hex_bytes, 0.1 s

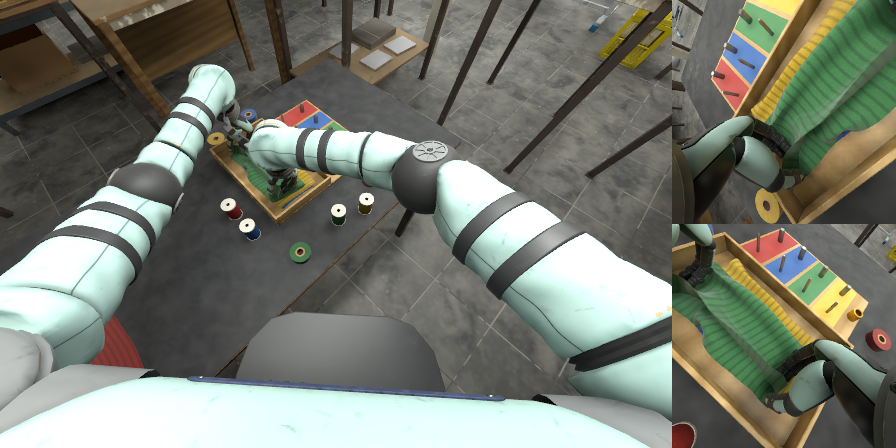R -158 537 366, -48 85 -22, 57 49 66, 26, tips 13 20 104, 18 59 105, 4 59 105. L -290 536 513, -49 84 -22, -56 -50 -66, 27, tips 13 -20 104, 17 -59 105, 3 -59 105. Base. Camera 582, -1 90 44, 100 1 0

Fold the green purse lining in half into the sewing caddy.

800800800800800800BFF8018328008007C28008007BF8017F57FA7F8800800800BFA8007C280080083A80280083D801800800800
